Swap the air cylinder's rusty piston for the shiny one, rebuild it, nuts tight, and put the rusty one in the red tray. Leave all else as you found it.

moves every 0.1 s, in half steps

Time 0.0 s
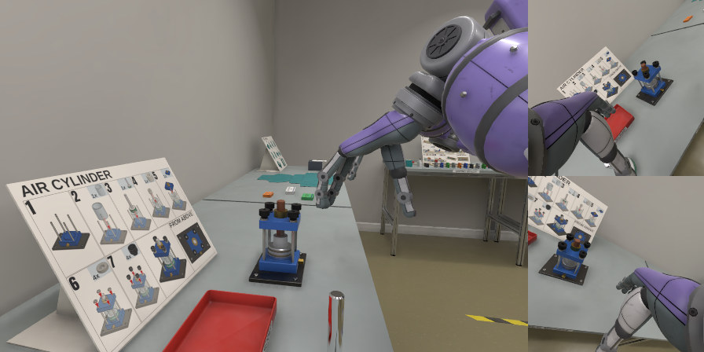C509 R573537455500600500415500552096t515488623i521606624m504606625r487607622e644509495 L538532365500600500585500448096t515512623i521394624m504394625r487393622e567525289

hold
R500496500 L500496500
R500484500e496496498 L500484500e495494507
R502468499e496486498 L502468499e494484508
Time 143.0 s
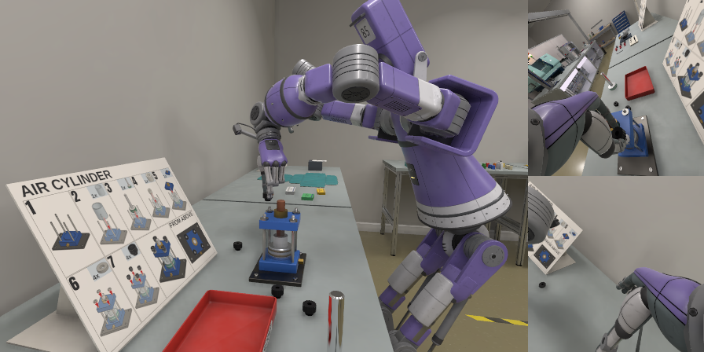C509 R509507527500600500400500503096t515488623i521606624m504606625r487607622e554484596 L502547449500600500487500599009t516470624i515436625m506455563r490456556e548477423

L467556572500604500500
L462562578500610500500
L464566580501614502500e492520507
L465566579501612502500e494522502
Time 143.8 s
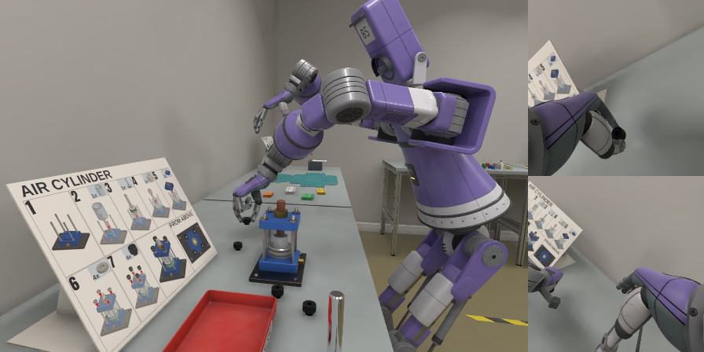C509 R509507527500600500400500503096t515488623i521606624m504606625r487607622e554484596 L487574482501600499600499503009t515470623i515436625m506455563r490456556e544489425

L479560543503578503500e495546504
L493556517504546502500e500550494
L498540501504522502500e502538493
L499522498e502522496
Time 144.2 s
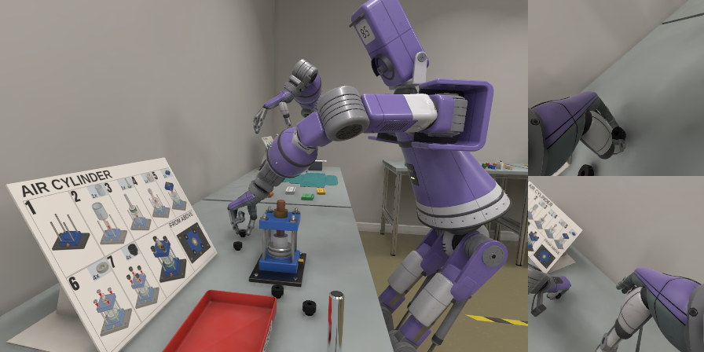C509 R509507527500600500400500503096t515488623i521606624m504606625r487607622e554484596 L484586488500600499593500463009t515470623i515436625m506455563r490456556e543498426

L498510501
hold
hold
hold
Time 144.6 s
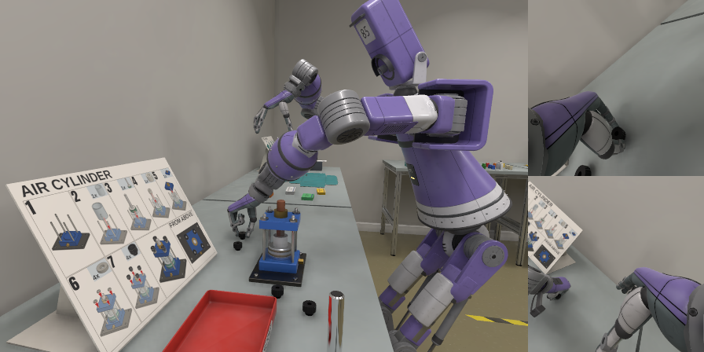C509 R509507528500600500400500503096t515488623i521606624m504606625r487607622e554484596 L484587488500600500593500463009t515470623i515437625m506455563r490456556e543499426

L500500500500498500500t501493499i501506499
L500500500500496500500t500498500i500502500
L500500500500500500500t500501500i500499500
L500502500500506500500
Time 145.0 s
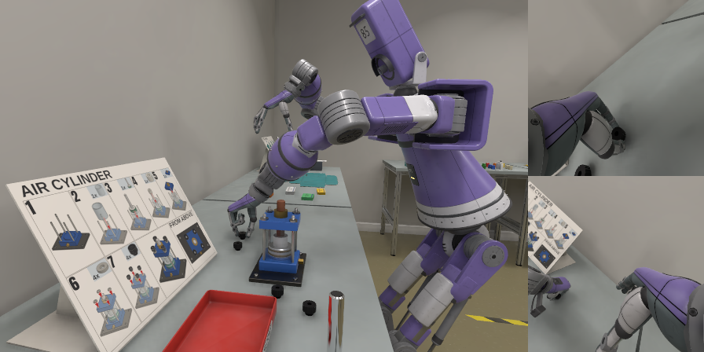C509 R509507528500600500400500503096t515488623i521606624m504606625r487607622e554484596 L484587488500600500593500463012t514472624i515435625m506455563r490456556e543499426

L500502500500502500500t500502500i500498500
L500498500500496500500t500502500i500498500
L500488500t500506500i500494500m500500502r500501502
L500476500500500500500t501512500i500488500m500501505r500501505
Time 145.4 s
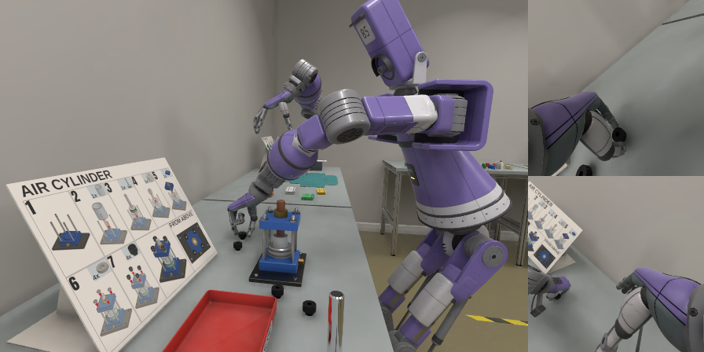C509 R509507528500600500400500503096t515488623i521606624m504606625r487607622e554484596 L484585488500600500593501464018t514476624i515430625m506455564r490457557e544499425

L502458499t501516500i500484500m500500506r500501505
L503444495t500518500i500482500m500500506r500501505
L511430477499496498500t500518500i500482500m500500505r500501505e516446473
L521424455499494498500t500518500i500483500m500501504r500502504e528444454
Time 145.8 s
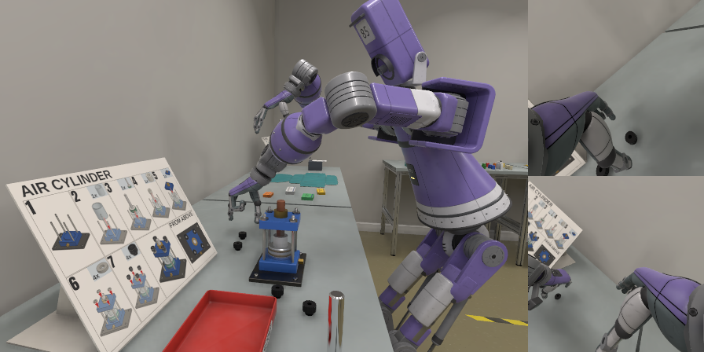C509 R509507528500600500400500503096t515488623i521606624m504606625r487607622e554484596 L485572484500600500594500466053t515499624i515406625m506456572r490459564e546491421

L533432434500494500500t500517499i500485499r500501503e542454436
L540444422500494500500e556472421
L542450418502492499500m500500501e566488415
L542452418500492497500e569494421
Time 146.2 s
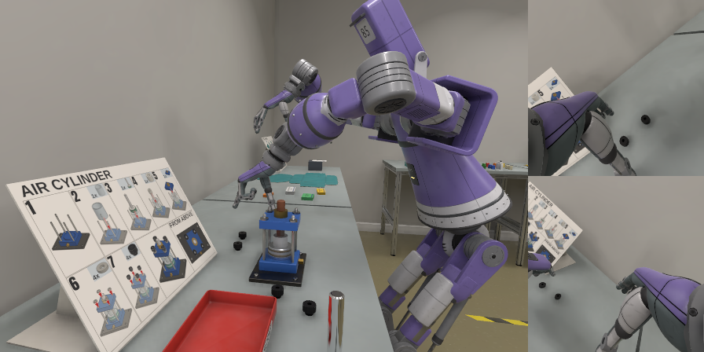C509 R509507527500600500400500503096t515488623i521606624m504606625r487607622e554484596 L493561470499600500595501470071t515512623i515396624m506457574r490460566e557484405

Re499500498 L542450415499494498500e575490428
L542448415499494498500
L544452416499494498500
L542452418499494498500e586520443
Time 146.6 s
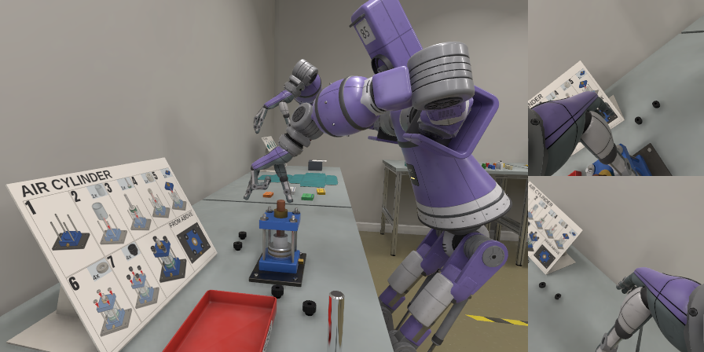C509 R509507528500600500400500503096t515488623i521606624m504606625r487607622e554484596 L502549452499600500597501475071t515513623i515396624m506457574r490460566e575483390

L539454420499494498500
L536462426500494497500
L525486449502494499500
L512508474
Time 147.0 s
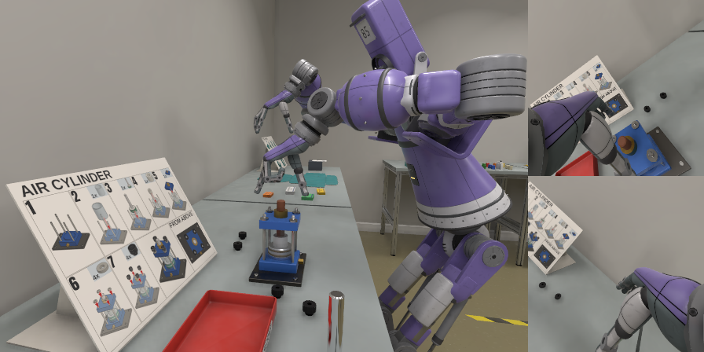C509 R510507527500600500400500503096t515488623i521606624m504606625r487607622e554484596 L510543436499600501598501479071t515513623i515396624m506457574r490460566e591489382

L503512492499498498500
L500506497
L500502500
hold
hold
